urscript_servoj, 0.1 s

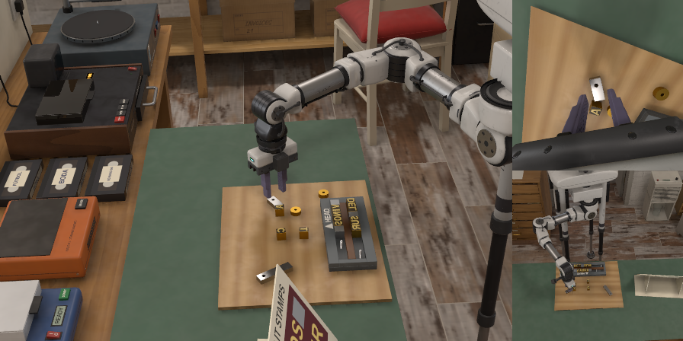R joints 81 96 -92 100 -84 87 91, 679 -266 57, -1 0 -100, -95 -30 1, 32. Torso joints 631. Base. Camera 1080 1266 1150, -19 -81 -55, -96 26 -5
servoj([1.4172, 1.6774, -1.6124, 1.7509, -1.4694, 1.5204, 1.5919])
rq_move(181)
set_torso([0.631])
set_base([0.000, 0.000, 0.0000])

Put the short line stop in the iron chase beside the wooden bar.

servoj([1.4177, 1.6739, -1.6180, 1.7527, -1.4757, 1.5143, 1.5990])
set_base([0.000, 0.000, 0.0001])
